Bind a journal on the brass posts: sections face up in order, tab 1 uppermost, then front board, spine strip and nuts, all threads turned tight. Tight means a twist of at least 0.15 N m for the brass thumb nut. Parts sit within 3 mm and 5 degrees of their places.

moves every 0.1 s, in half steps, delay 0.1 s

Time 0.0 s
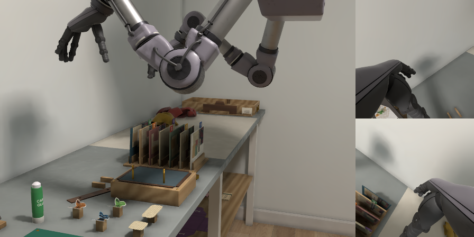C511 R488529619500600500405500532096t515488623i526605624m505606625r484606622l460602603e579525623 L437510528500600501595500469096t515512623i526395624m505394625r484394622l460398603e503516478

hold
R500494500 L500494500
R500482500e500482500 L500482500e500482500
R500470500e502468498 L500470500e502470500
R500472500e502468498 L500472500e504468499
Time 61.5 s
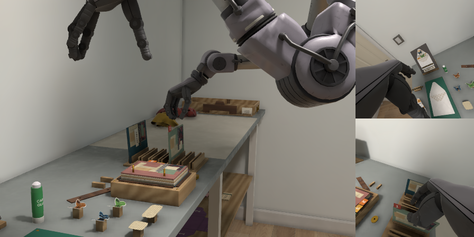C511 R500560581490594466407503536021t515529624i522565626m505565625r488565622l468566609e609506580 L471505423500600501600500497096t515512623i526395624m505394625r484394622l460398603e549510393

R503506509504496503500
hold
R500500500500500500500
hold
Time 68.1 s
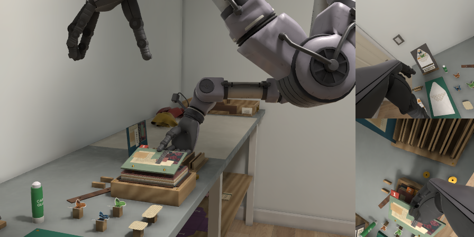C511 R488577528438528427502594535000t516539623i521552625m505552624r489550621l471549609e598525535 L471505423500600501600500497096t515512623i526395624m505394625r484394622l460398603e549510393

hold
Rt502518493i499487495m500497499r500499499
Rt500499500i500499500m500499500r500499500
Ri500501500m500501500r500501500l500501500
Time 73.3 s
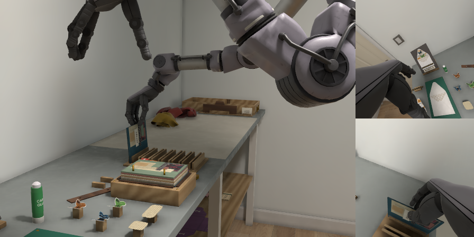C511 R464570595496594465406508532009t515534625i521558626m505557626r488559622l469560609e559504567 L471505423500600501600500497096t515512623i526395624m505394625r484394622l460398603e549510393

R502506500t500506500i499493500m500494500r500494500l501495500
Rt500506499r500494500l501495500
R502502498t501508497i500495498m500497498r501494500l501494500
R504502499t503523490i499489494m500494496r501494500l501494500
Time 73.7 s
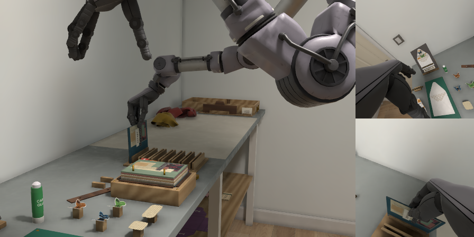C511 R464570595496594466406508532000t515537625i521552626m505552626r489553622l470554609e559505567 L471505423500600501600500497096t515512623i526395624m505394625r484394622l460398603e549510393

Rt505536480i499482490m500491494r500494497
Rt506539478i498481490m500490494r501492496l500496499
Rm500490494r501491496l500496499
R500498500r501493496
R500492500m500490495l500496499
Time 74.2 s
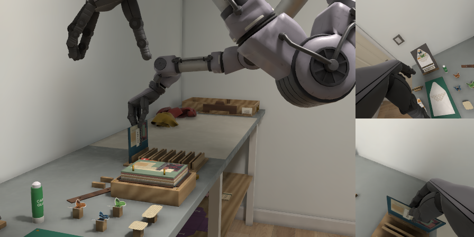C511 R465571595496594466405508531000t514539624i521551625m505552625r489551623l471551610e559505567 L471505423500600501600500497096t515512623i526395624m505394625r484394622l460398603e549510393

R498482500r501492496l500496499
R495466495496502501500
R493450484493502503500r501493497l500495498
R488434465487502504500
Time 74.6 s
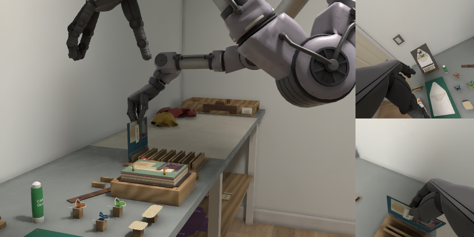C511 R464566594495593464405508531000t514540624i521551625m505552625r489552622l471551610e561505568 L471504423500600501600500497096t515512623i526395624m505394625r484394622l460398603e549510393

R481428446481502505500i498480490l500497499
R473424424472500507500i498478489l499501500
R471426410468500510500l498501500
R472428404466502510500l498500500
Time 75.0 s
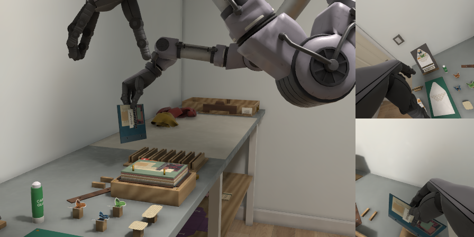C511 R459550580491586450405508531000t515540624i521553625m505551625r489549621l472548609e564506569 L471505423500600501600500497096t515512623i526395624m505394625r484394622l460398603e549510393

R478436405464504508500
R489452413464512500500
R505474418465522492500
R522498425464532483500
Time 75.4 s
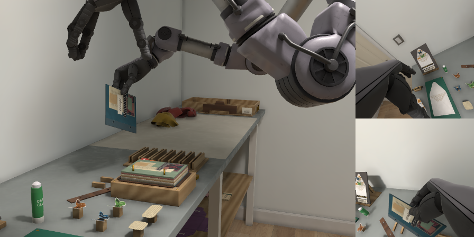C511 R456537560484571431407513535000t515541624i521553625m505551625r489549621l472548609e565509565 L471504423500600501600500497096t515512623i526395624m505394625r484394622l460398603e549510393

R536516433466540476500
R546532445466544472500
R553542455465544469500
R559554468463544469500
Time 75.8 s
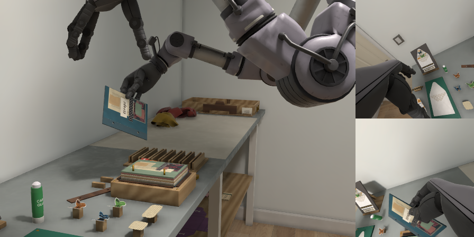C511 R463541546473556421425539554000t515541624i521553625m505551625r489549621l472548609e574517555 L471504423500600501600500497096t515512623i526395624m505394625r484394622l460398603e549510393

R562562481465544469500
R565570487465546469500
R567572492465546467500
R567572492465544467500
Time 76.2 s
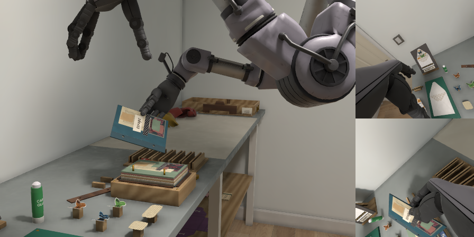C511 R476554542457542420457568559000t515541624i521553625m505551625r489549621l472548609e588522549 L471505423500600501600500497096t515512623i526395624m505394625r484394622l460398603e549510393

R567570492467542470500
R558562492470538472500
R550554495474534475500
R533538496483524483500
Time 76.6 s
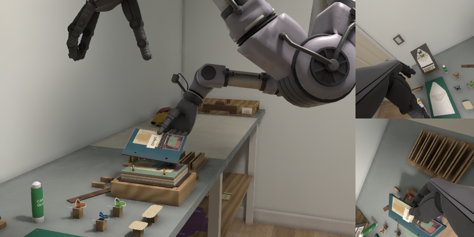C511 R488566540443536426487585550000t515541624i521553625m505551625r489549621l472548609e600523546 L472505423500600501600500497096t515512623i526395624m505394625r484394622l460398603e549510393

R521524498490514490500
R509510497495506495500
hold
R500500500
